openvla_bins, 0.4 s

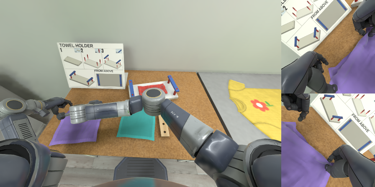R -281 123 605, 0 62 79, -21 -77 60, 0, tips 14 48 122, 16 63 125, 7 45 63, -10 43 56, -22 42 51. L -467 105 590, -1 62 78, -25 76 -60, 42, tips 15 -8 125, 15 -86 126, 6 -44 74, -10 -41 66, -21 -39 59. Base. Head 0 52. Camera 1375, 0 -62 -79

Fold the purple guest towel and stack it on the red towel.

128 128 128 128 128 128 0 128 128 128 128 128 128 128 128 128 128 128 128 128 128 128 128 142 136 123 128 128 92 128 126 128 128 132 128 128 129 128 128 128 129 128 127 128 128 128 128 128 128
